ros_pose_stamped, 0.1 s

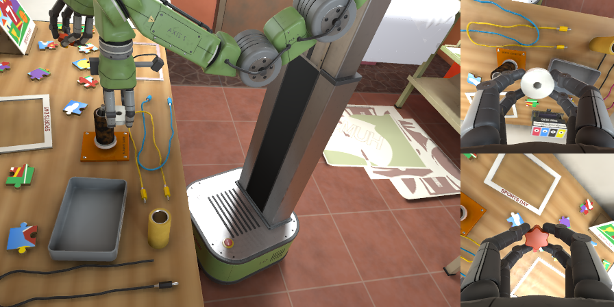R 585 -255 194, 37 -5 -93, 35 -92 19, 19, tips 19 -18 145, 18 16 145, -18 15 144, -18 -16 145. L 557 88 195, 0 0 -100, 21 98 0, 38, tips 19 28 146, 18 -27 146, -18 -26 146, -18 26 146. Base. Camera 738 692 706, -47 -55 -68, -85 50 18
right_pose: {position: {x: 0.5848, y: -0.2551, z: 0.1941}, orientation: {x: 0.962, y: 0.195, z: 0.182, w: 0.060}}
right_gripper: {position: 0.0187}
right_thumb: {thumb_x: 0.0190, thumb_y: -0.0183, thumb_z: 0.1454}
right_index: {index_x: 0.0184, index_y: 0.0165, index_z: 0.1453}
right_middle: {middle_x: -0.0184, middle_y: 0.0146, middle_z: 0.1443}
right_ring: {ring_x: -0.0184, ring_y: -0.0156, ring_z: 0.1448}
left_pose: {position: {x: 0.5570, y: 0.0879, z: 0.1951}, orientation: {x: 0.107, y: 0.994, z: -0.001, w: 0.002}}
left_gripper: {position: 0.0381}
left_thumb: {thumb_x: 0.0189, thumb_y: 0.0276, thumb_z: 0.1459}
left_index: {index_x: 0.0184, index_y: -0.0265, index_z: 0.1462}
left_middle: {middle_x: -0.0184, middle_y: -0.0265, middle_z: 0.1462}
left_ring: {ring_x: -0.0184, ring_y: 0.0260, ring_z: 0.1462}
base: {forward: 0.0000, left: 0.0000, turn_left: 0.000}

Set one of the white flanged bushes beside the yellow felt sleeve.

right_pose: {position: {x: 0.5846, y: -0.2552, z: 0.1943}, orientation: {x: 0.962, y: 0.194, z: 0.182, w: 0.060}}
right_gripper: {position: 0.0037}
right_thumb: {thumb_x: 0.0181, thumb_y: -0.0061, thumb_z: 0.1403}
right_index: {index_x: 0.0184, index_y: -0.0019, index_z: 0.1372}
right_middle: {middle_x: -0.0184, middle_y: -0.0009, middle_z: 0.1373}
right_ring: {ring_x: -0.0184, ring_y: 0.0016, ring_z: 0.1369}
left_pose: {position: {x: 0.5537, y: 0.1397, z: 0.1920}, orientation: {x: 0.054, y: 0.999, z: -0.001, w: 0.002}}
left_gripper: {position: 0.0234}
left_thumb: {thumb_x: 0.0185, thumb_y: 0.0126, thumb_z: 0.1409}
left_index: {index_x: 0.0184, index_y: -0.0012, index_z: 0.1371}
left_middle: {middle_x: -0.0184, middle_y: -0.0012, middle_z: 0.1371}
left_ring: {ring_x: -0.0184, ring_y: 0.0003, ring_z: 0.1369}
base: {forward: 0.0000, left: 0.0002, turn_left: 0.000}
